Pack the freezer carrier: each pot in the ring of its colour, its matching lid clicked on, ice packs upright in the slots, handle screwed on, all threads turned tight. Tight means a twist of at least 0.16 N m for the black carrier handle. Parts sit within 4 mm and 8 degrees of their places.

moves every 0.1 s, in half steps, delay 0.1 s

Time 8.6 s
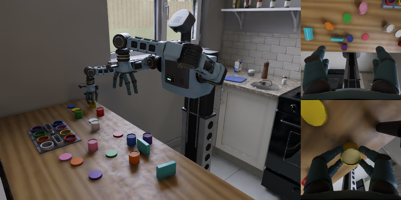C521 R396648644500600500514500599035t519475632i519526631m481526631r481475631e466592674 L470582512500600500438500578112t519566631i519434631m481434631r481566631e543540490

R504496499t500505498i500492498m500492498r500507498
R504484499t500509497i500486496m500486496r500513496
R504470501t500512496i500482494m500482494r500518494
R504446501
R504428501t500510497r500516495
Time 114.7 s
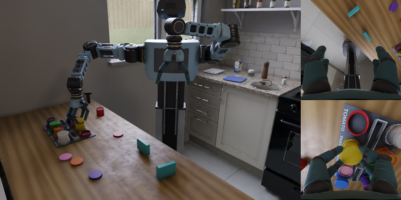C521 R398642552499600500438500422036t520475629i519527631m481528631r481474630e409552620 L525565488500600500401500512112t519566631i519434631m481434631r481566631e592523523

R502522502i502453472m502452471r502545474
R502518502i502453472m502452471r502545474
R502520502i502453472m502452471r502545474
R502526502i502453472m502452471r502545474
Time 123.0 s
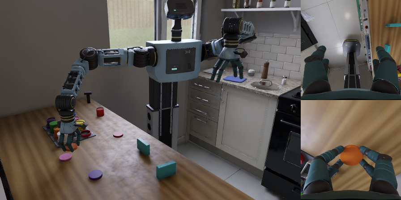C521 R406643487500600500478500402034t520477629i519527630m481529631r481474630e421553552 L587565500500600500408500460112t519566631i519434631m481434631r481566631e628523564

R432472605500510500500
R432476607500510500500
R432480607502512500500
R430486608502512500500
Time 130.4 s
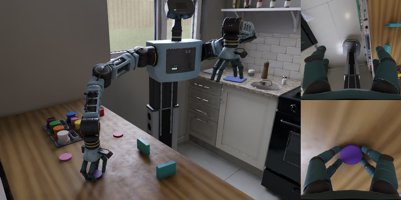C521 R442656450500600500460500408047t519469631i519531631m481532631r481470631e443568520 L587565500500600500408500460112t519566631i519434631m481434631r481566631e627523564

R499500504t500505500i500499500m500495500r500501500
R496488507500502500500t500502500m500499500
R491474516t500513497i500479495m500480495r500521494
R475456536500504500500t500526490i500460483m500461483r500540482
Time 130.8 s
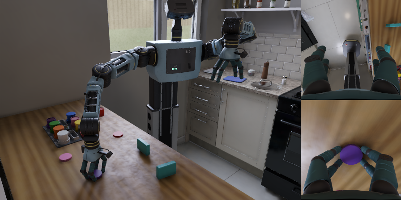C521 R441656451500600500460500408044t519471631i519531631m481531631r481471631e442568520 L587566500500600500408500460112t519566631i519434631m481434631r481566631e627523564

R460448557498504500500t500535483i500449470m500449470r500550469
R443448581498506500500m500451470
R433456593500506500500t499531485i500450469
R427464600502506500500t498530486i500451470
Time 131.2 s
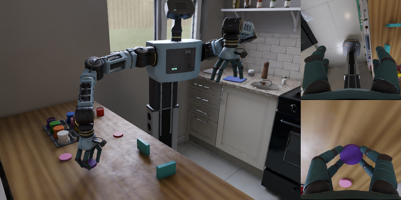C521 R433647461500600499457499410037t520475629i519528631m481528631r481475631e432561530 L587565500500600500408500460112t519566631i519434631m481434631r481566631e628523564

R425470601502506498500
R423476603502506498500e463462584
R423478603502506498500e470470588
R424480605500506500500e477472585
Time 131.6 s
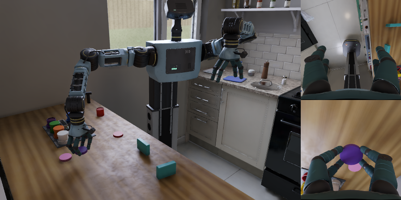C521 R419642478500600500454499411037t520475630i519528631m481528631r481475631e423553545 L587565500500600501408500460112t519566631i519434631m481434631r481566631e628523564

R424484605500508500500
R422486605
R423486603502506500500
R423488603502506500500
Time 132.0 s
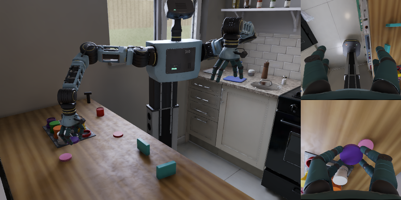C521 R405639497500600499450499413037t520475630i519528631m481528631r481475631e420547561 L587565500500600500408500460112t519566631i519434631m481434631r481566631e628523564

R425488603502506500500
R423490603500506500500
R425490603500506500500
R423492603500506500500
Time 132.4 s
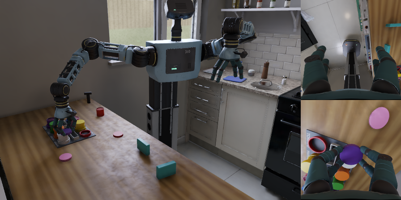C521 R391638515500600499447499415037t520475630i519528631m481528631r481475631e420543573 L587565500500600500408500460112t519566631i519434631m481434631r481566631e628523564

R422492605502506500500
R423494603502506500500
R425494603502506500500
R425496603500506500500
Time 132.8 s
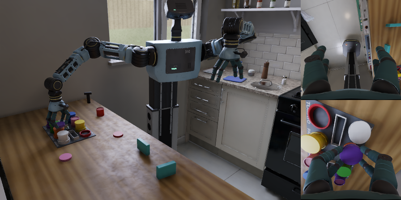C521 R376637533500600500444500417037t520475630i519528631m481528631r481475631e421543582 L587565500500600500408500460112t519566631i519434631m481434631r481566631e628523564

R422496605500506500500
R422496605500508500500
R425496601
R433498591502506502500
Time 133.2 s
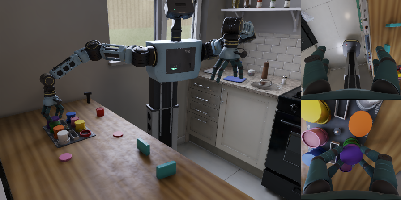C521 R362636551501600499441500419037t520475630i519528631m481528631r481475631e421548587 L587565500500600500408500460112t519566631i519434631m481434631r481566631e628523564

R444502577502506502500
R461508553
R478510530
R491508513
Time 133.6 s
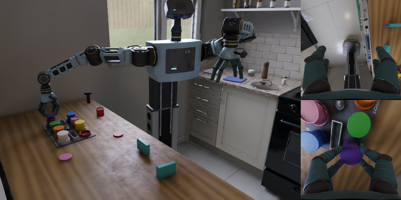C521 R352637564501600500438500421037t520475630i519528631m481528631r481475631e421555586 L587565500500600500408500460112t519566631i519434631m481434631r481566631e627523564

hold
hold
hold
R504508501499502504500t499529487i501451470m501452470r501547470
R506516499
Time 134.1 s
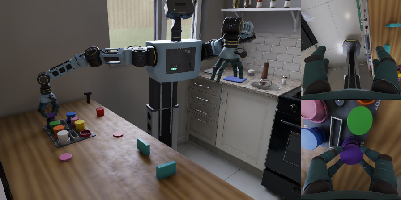C521 R351638564500600500438500421037t520475630i519528631m481528631r481475631e421557585 L587565500500600500408500460112t519566631i519434631m481434631r481566631e628523564

R506526499499500504500
R504528501i501451470m501452470r501547470
R502528502
R502522502i501451470m501452470r501547470
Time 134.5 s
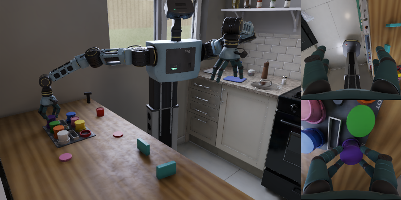C521 R352642564498600500438499422037t520475630i519528631m481527631r481475631e421558586 L587565500500600500408500460112t519566631i519434631m481434631r481566631e627523564

R502520502i501451470m501452470r501547470
R502520502i501451469m501452470r501547470
R502526502i501451469m501452470r501547470
R500530502t499531486i500451471m500452471
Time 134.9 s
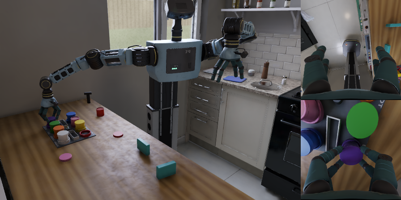C521 R352645564497600500438498422037t520475629i519528631m481527631r481475630e421561584 L588565500500600500408500460112t519566631i519434631m481434631r481566631e627523564

R500530502
hold
hold
R492506500500500498500 L490498500
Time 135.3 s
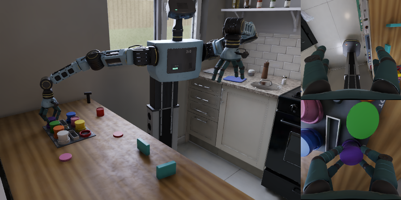C521 R352645564497600499438498422037t520476629i519529631m481528631r481475630e421562583 L589566500500600500408500460112t519566631i519434631m481434631r481566631e627523564

hold
hold
hold
R498508502
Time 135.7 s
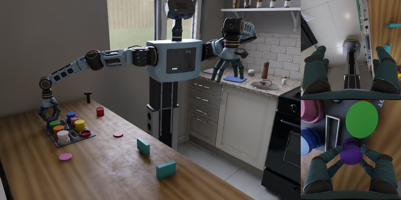C521 R352645564498600500438498422037t521476629i519528631m481527631r481475630e421562583 L588566500500600500408500460112t519566631i519434631m481434631r481566631e627523564

R498506502
R498504502
R500502502
hold
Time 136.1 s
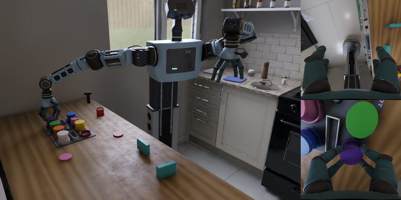C521 R352645564498600500438498422037t521476629i519528631m481527631r481475630e421561584 L588566500500600500408500460112t519566631i519434631m481434631r481566631e627523564

R502500502
R502498502
R504498503t499522492i500462483m500463483r500536483
R502496502t499507498i500488497m500488497r500511497
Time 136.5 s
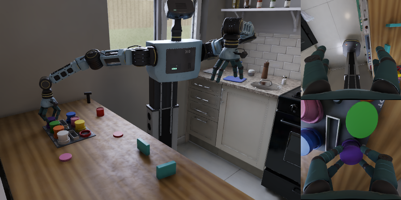C521 R352645564498600500438498422037t521476629i519528631m481528631r481475630e421560584 L587566500500600500408500460112t519566631i519434631m481434631r481566631e627523564

Rt500499500i500501500m500501500r500499500
R502494502t500497500i500503500m500503500r500497500
R504488503t500495500i500505500m500505500r500494500
R504470501t499485501i500514500m500514500r500484500
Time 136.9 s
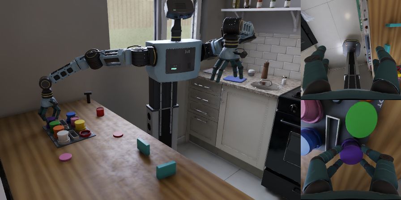C521 R352644564498600500438498422043t521472630i519532631m481531631r481472631e421560585 L587565500500600500408500460112t519566631i519434631m481434631r481566631e627523564

R510456492t498483501i500514500m500514500r500485500
R526454462t498489501i500508500m500509500r500490500
R542464431t499497500i500502500m500502500
R555478407i500499500
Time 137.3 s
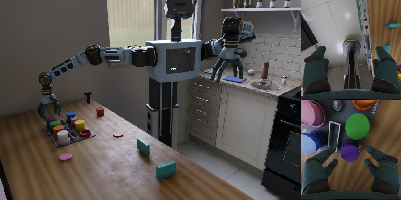C521 R354637560498600500438498422071t519457631i519543631m481543631r481458631e421554587 L587565500500600500408500460112t519566631i519434631m481434631r481566631e627523564

R561486398t500501500e496464479
R564492394e496468471
R564496394
R564500394498500498500
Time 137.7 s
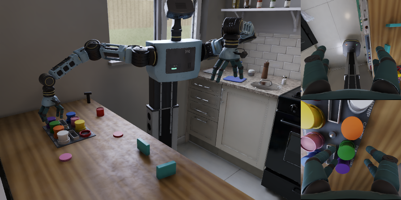C521 R365635541497600500438499422069t519458631i519543631m481542631r481458631e421547585 L587566500500600500408500460112t519566631i519434631m481434631r481566631e627523564

R563502396
R563504396
R563504396
R564508394
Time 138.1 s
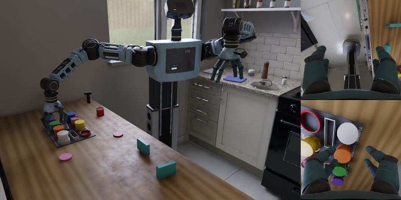C521 R376635522498600500438499422069t519458631i519543631m481542631r481458631e420545577 L587566500500600500408500460112t519566631i519434631m481434631r481566631e628523564

R563510396
R561514396
R561518398
R561524398498500498500
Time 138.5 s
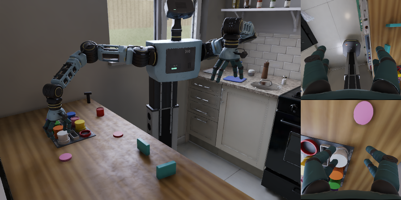C521 R387638503498600500438499422069t519458631i519543631m481542631r481458631e419547565 L587566500500600500408500460112t519566631i519434631m481434631r481566631e628523564

R560530404
R549540418
R539544438
R523542466
